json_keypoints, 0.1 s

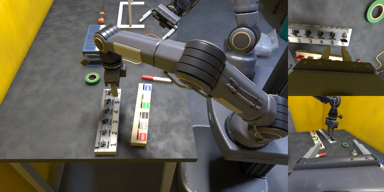R 442 -178 978, 55 82 -15, 81 -49 31, 110. L 557 73 880, 0 1 -100, 9 -100 -1, 36. Camera 393 639 1517, 7 -65 -76, -99 -10 0
{"right": {"points": [375.2, -276.0, 996.0, 388.8, -145.6, 958.2, 494.4, -209.6, 998.7]}, "left": {"points": [557.1, 71.8, 1000.5, 559.1, 44.7, 880.3, 554.1, 100.3, 880.7]}}

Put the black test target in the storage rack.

{"right": {"points": [375.2, -276.0, 996.0, 388.7, -145.6, 958.1, 494.3, -209.6, 998.8]}, "left": {"points": [571.7, 48.9, 991.4, 574.7, 21.3, 871.4, 569.1, 76.9, 871.5]}}
